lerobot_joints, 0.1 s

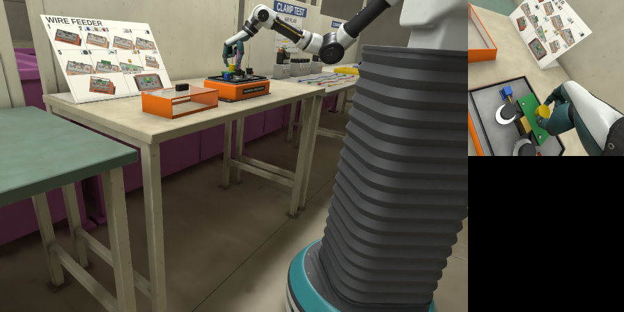R joints 24 32 91 27 -78 8, 543 -436 976, 0 0 -100, 99 -14 0, 13, tips 18 28 124, 15 67 125, 7 44 66, -9 40 59, -21 40 54. Torso joints 417. Base. Camera 588 855 1089, -6 -92 -38, -100 4 6
{"j1.pos": 24.1, "j2.pos": 32.4, "j3.pos": 90.9, "j4.pos": 27.5, "j5.pos": -77.9, "j6.pos": 7.8, "grip.pos": 13, "thumb_x.pos": 17.6, "thumb_y.pos": 27.8, "thumb_z.pos": 124.1, "index_x.pos": 14.7, "index_y.pos": 66.9, "index_z.pos": 125.0, "middle_x.pos": 6.7, "middle_y.pos": 43.9, "middle_z.pos": 66.4, "ring_x.pos": -9.4, "ring_y.pos": 40.1, "ring_z.pos": 58.9, "little_x.pos": -21.0, "little_y.pos": 40.0, "little_z.pos": 53.6, "t1.pos": 417.1, "forward.pos": 0.0, "left.pos": 0.0, "turn_left.pos": 0.0}

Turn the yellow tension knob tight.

{"j1.pos": 26.5, "j2.pos": 23.3, "j3.pos": 88.9, "j4.pos": 2.3, "j5.pos": -83.9, "j6.pos": 31.7, "grip.pos": 1, "thumb_x.pos": 19.7, "thumb_y.pos": 58.1, "thumb_z.pos": 112.7, "index_x.pos": 19.7, "index_y.pos": 37.1, "index_z.pos": 112.3, "middle_x.pos": 6.7, "middle_y.pos": 43.9, "middle_z.pos": 64.1, "ring_x.pos": -10.4, "ring_y.pos": 41.1, "ring_z.pos": 56.8, "little_x.pos": -21.0, "little_y.pos": 40.8, "little_z.pos": 52.2, "t1.pos": 417.1, "forward.pos": 0.0, "left.pos": 0.0, "turn_left.pos": 0.0}
